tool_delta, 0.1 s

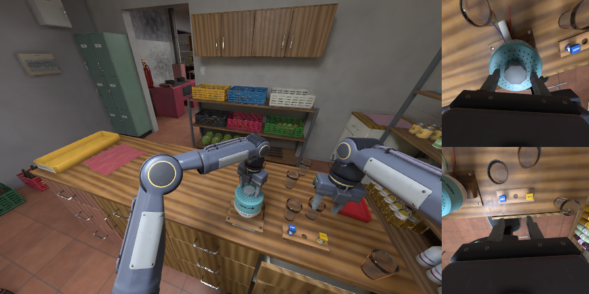R 341 429 299, 0 100 0, 95 0 -30, 47. L 121 492 429, -1 100 0, 72 1 -70, 65. Base. Camera 665, 0 54 84, 100 0 0

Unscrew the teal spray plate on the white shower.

R500500500 L500500500500500500464 B500500500
